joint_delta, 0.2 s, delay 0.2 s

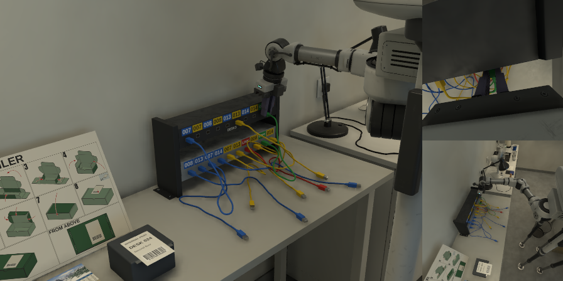R joints 65 91 -87 81 -93 82 -165, 824 -250 955, 21 0 -98, 1 -100 0, 13. Torso joints 668. Camera -183 848 1457, 71 -60 -38, -65 -76 -3

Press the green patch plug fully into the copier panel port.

R485500499477501499492487
